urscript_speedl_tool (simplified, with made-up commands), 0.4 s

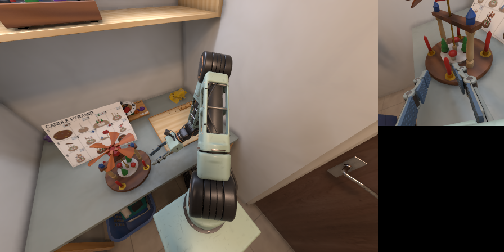R -202 659 349, -79 50 -36, -41 0 91, 52. Base. Camera 789, 0 74 67, 100 0 0

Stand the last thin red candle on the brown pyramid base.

speedl(in_tool([-0.024, -0.022, -0.014, 0.01, 0.00, 0.00]), a=5)
rq_move(34)
set_base([0.000, 0.000, 0.000])
